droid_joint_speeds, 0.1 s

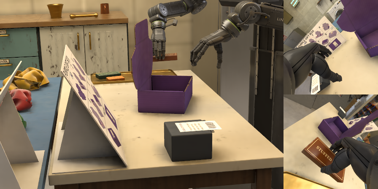R joints -38 51 14 131 71 -60 -42, 290 -271 128, 0 -1 -100, 52 85 -1, 51, tips 13 5 105, 18 69 106, 3 68 105, -11 68 102, -23 65 92. L joints 2 52 -6 117 53 -57 1, 483 281 201, 15 -7 -99, -89 42 -17, 70, tips 12 2 104, 17 -81 105, 3 -81 106, -10 -81 102, -23 -81 89. Torso joints 767. Base. Camera 1402 1439 497, -49 -83 -26, -86 51 -3

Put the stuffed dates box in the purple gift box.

[0.78, -0.34, -0.98, 0.20, -0.90, -0.33, 0.81, 0.55, 0.000, 0.000, 0.000, 0.000, 0.000, 0.000, 0.000, 0.000, 0.000, 0.000, 0.000, 0.000, 0.000, 0.000, 0.000, 0.00, 0.00, 0.00, 0.00, 0.00, 0.00, 0.00, 0.13, 0.000, 0.000, 0.000, 0.000, 0.000, 0.000, 0.000, 0.000, 0.000, 0.000, 0.000, 0.000, 0.000, 0.000, 0.000, 0.000, 0.000, 0.000, 0.00]
